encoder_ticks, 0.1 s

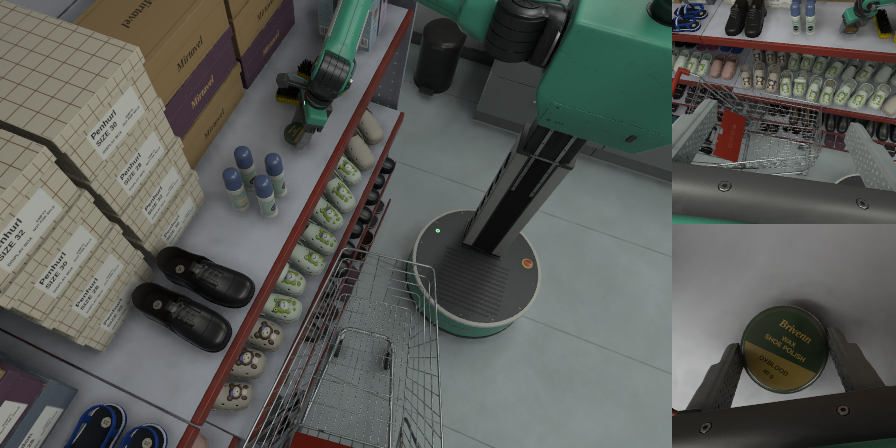R joints 100 116 -107 123 -121 76 70, 328 -660 1225, 21 -35 -91, -85 -52 0, 72. L joints 96 26 -34 121 -81 89 13, 386 13 1678, 28 -76 -58, -95 -14 -27, 110. Torso joints 923. Camera 980 -288 2141, -43 -17 -89, -39 92 1
3180,3370,829,3451,672,2914,2849,72,3145,2346,1659,3427,1129,3058,2196,110,923

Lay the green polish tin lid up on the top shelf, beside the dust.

3177,3370,821,3448,666,2903,2851,66,3145,2346,1659,3428,1129,3058,2196,110,923
